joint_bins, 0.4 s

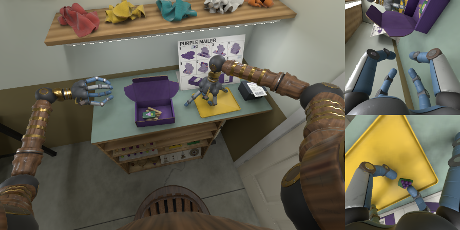R joints 53 71 -101 92 69 -79 28, 692 -306 864, 1 0 -100, 96 27 1, 45, tips 0 -33 163, 146 0 158, 0 32 163, -145 0 158. L joints 68 41 -69 81 106 -75 -16, 733 274 988, 30 -90 -32, -88 -13 -46, 58, tips 0 39 179, 39 0 179, 0 -38 179, -39 0 179. Torso joints 414. Base. Head -7 57. Camera 105 -8 1645, 53 -7 -84, -13 -99 0

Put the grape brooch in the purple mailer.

133 128 127 135 127 127 130 64 128 127 129 128 128 128 127 128 128 128 128 128 128 128 128 128 128 128 128 76 128 128 128 128 128 128 128 128 128 128 128 128 128 128 128 128 128 128
